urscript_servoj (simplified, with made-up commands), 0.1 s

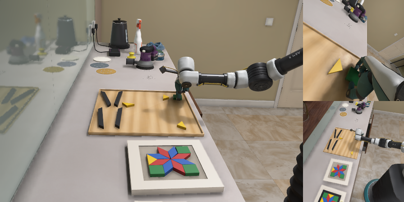R joints 24 41 58 -1 -90 92, 375 -674 12, 0 0 -100, -38 -93 1, 24, tips 17 20 107, 17 73 107, 6 44 66, -10 41 59, -22 40 54. Torso joints 447. Base. Camera 969 543 548, -32 -86 -38, -94 33 6
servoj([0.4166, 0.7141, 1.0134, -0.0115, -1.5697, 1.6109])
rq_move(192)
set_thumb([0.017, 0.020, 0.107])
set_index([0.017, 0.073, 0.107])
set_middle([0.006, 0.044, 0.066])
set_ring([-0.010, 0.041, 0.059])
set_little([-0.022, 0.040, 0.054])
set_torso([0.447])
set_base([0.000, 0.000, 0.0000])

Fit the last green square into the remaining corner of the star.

servoj([0.4023, 0.7269, 1.1120, 0.0043, -1.6318, 1.5773])
rq_move(231)
set_thumb([0.017, 0.024, 0.106])
set_index([0.017, 0.068, 0.106])
set_middle([0.006, 0.044, 0.064])
set_ring([-0.010, 0.041, 0.058])
set_little([-0.021, 0.041, 0.052])
